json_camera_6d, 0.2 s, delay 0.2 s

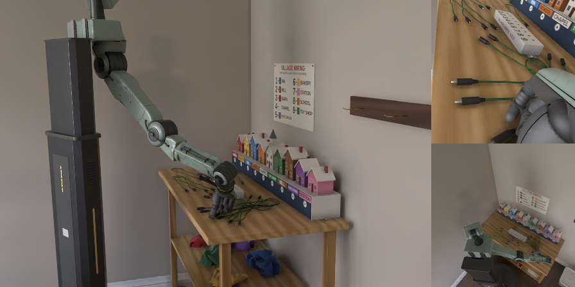R 0 292 1924, -28 92 27, 35 -17 92, 23, tips 22 27 129, 22 86 131, 8 52 89, -13 48 80. Base. Camera 613, -2 -99 -17
{"arm": {"position": [0.000, 0.292, 1.924], "rotation": [-0.894, -0.350, 0.280, 0.354, -0.165, 0.921], "gripper": 0.023, "thumb": [0.022, 0.027, 0.129], "index": [0.022, 0.086, 0.131], "middle": [0.008, 0.052, 0.089], "ring": [-0.013, 0.048, 0.080]}, "base": [0.000, 0.000, 0.000]}

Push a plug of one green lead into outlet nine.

{"arm": {"position": [0.000, 0.297, 1.925], "rotation": [-0.894, -0.348, 0.281, 0.353, -0.164, 0.921], "gripper": 0.023, "thumb": [0.022, 0.028, 0.129], "index": [0.023, 0.085, 0.130], "middle": [0.008, 0.052, 0.089], "ring": [-0.013, 0.048, 0.080]}, "base": [0.000, 0.000, 0.000]}
